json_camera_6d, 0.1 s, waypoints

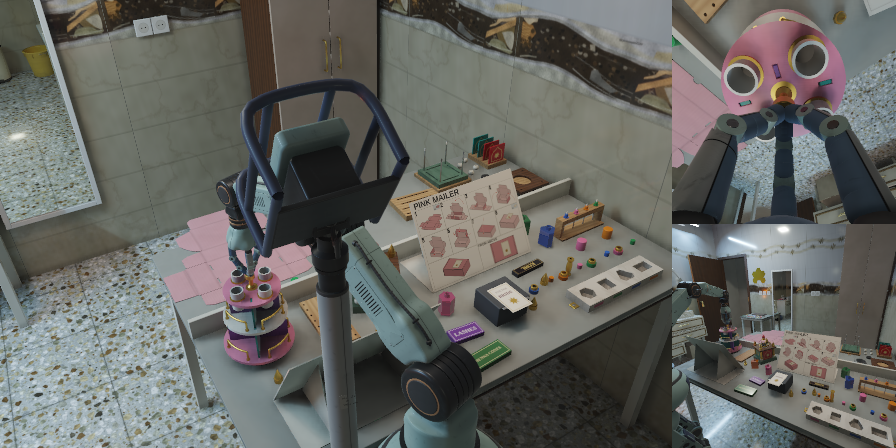R -234 123 1605, 5 83 55, -64 45 -62, 0, tips 0 -7 147, 6 4 147, -7 4 147. Base. Camera 1271, -4 -83 -56
{"arm": {"position": [-0.234, 0.123, 1.605], "rotation": [0.767, 0.322, -0.556, -0.640, 0.450, -0.623], "gripper": 0.000, "thumb": [0.000, -0.007, 0.147], "index": [0.006, 0.004, 0.147], "middle": [-0.007, 0.004, 0.147]}, "base": [0.000, 0.000, 0.000]}

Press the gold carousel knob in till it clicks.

{"arm": {"position": [-0.234, 0.128, 1.608], "rotation": [0.767, 0.321, -0.556, -0.640, 0.450, -0.623], "gripper": 0.000, "thumb": [0.000, -0.002, 0.144], "index": [0.000, 0.001, 0.144], "middle": [-0.002, 0.001, 0.144]}, "base": [0.000, 0.000, 0.000]}
